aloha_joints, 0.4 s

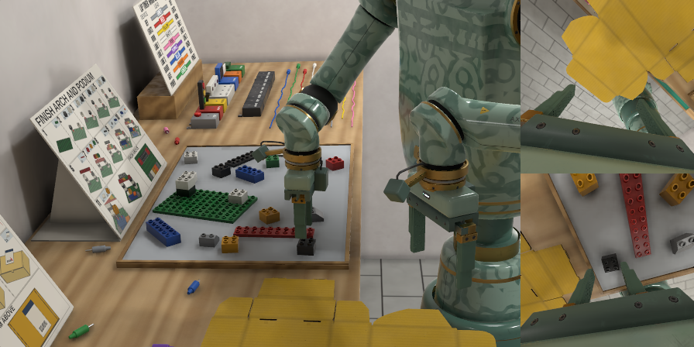R joints 35 18 -57 108 86 -136 149, 361 -69 68, 2 0 -100, -57 -82 -2, 48. L joints 44 75 -54 133 105 -106 88, 318 320 168, 0 0 -100, -1 -100 0, 110. Torso joints 387. Base. Camera 905 1207 736, -32 -87 -37, -93 36 -6
[0.762, 1.312, -0.945, 2.327, 1.837, -1.855, 1.530, 1.00, 0.607, 0.315, -0.997, 1.892, 1.505, -2.375, 2.602, 0.43, 0.387, 0.000, 0.000, 0.000]

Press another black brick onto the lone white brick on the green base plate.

[0.761, 1.312, -0.945, 2.326, 1.836, -1.854, 1.530, 1.00, 0.595, 0.315, -0.993, 1.887, 1.479, -2.354, 2.578, 0.43, 0.387, 0.000, 0.000, 0.000]
